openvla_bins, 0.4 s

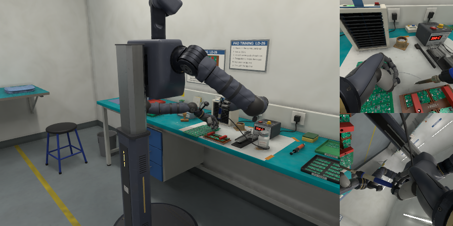R 303 -53 1432, -66 -22 72, -75 32 -59, 4, tips 16 35 124, 24 55 125, 7 54 125, -10 43 56, -22 42 51. L 309 108 1610, 45 88 -15, -66 21 -72, 0, tips 17 -42 107, 19 -51 108, 7 -45 62, -10 -43 56, -22 -42 51. Base. Camera 579, -1 -96 -28

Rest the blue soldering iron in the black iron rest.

118 137 102 128 128 128 0 128 128 128 128 128 128 128 128 128 128 128 128 128 128 128 128 128 128 128 128 128 0 128 128 128 128 128 128 128 128 128 128 128 128 128 128 128 128 128 128
